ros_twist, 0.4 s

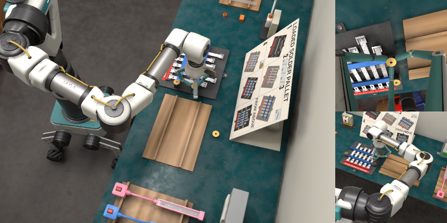R 622 -55 11, -1 0 -100, -78 -63 0, 22, tips 0 -16 168, 16 9 168, -15 9 168. Base. Camera 674 -793 1253, -10 45 -89, 99 15 -4

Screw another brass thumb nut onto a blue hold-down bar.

twist: {linear: {x: -0.001, y: -0.001, z: -0.001}, angular: {x: -0.02, y: 0.00, z: -2.11}}
gripper: {position: 0.004}
thumb: {thumb_x: 0.000, thumb_y: 0.032, thumb_z: -0.023}
index: {index_x: -0.037, index_y: -0.023, index_z: -0.023}
middle: {middle_x: 0.029, middle_y: -0.020, middle_z: -0.023}
cmd_vel: {linear: {x: 0.000, y: 0.000}, angular: {z: 0.000}}
